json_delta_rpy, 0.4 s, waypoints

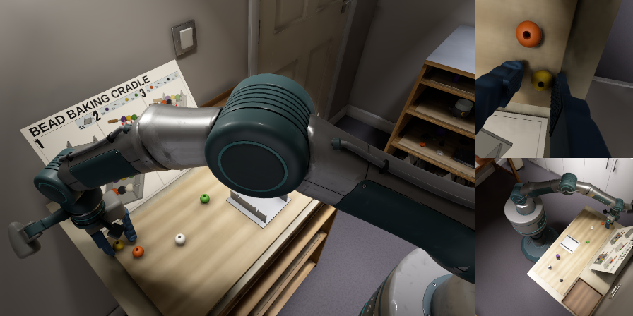R 735 162 31, 1 1 -100, 34 94 1, 38. Camera 306 313 661, 35 -61 -71, -88 -48 -2

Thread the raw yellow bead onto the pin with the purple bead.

{"arm": {"position": {"x": -0.2, "y": -0.8, "z": -6.6}, "rotation": {"roll": -0.1, "pitch": 0.1, "yaw": 0.0}, "grip": 0.25}}
